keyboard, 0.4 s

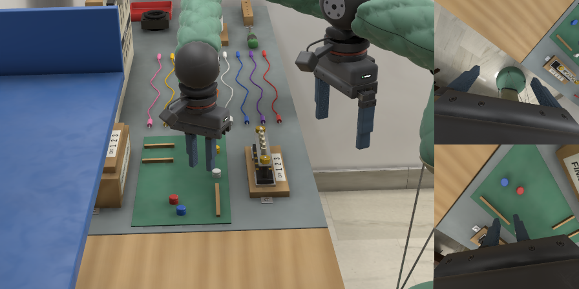R -47 706 1262, 1 100 0, -88 1 47, 29. L 189 525 1051, 0 100 0, -41 0 91, 110. Camera 790, -1 47 88, 100 2 0

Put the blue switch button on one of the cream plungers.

R> a35 f31 s45 q24
